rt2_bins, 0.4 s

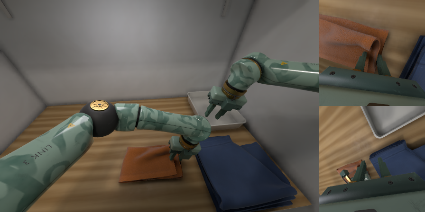R 523 -222 974, 12 17 -98, -15 -97 -18, 35. L 420 -73 814, -1 25 -97, 4 -97 -25, 31. Base. Head 0 40. Camera 181 0 1311, 76 0 -65, 0 -100 0

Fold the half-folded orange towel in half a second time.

0 128 128 128 128 128 128 174 128 124 135 128 128 128 163 128 128 128 128 128
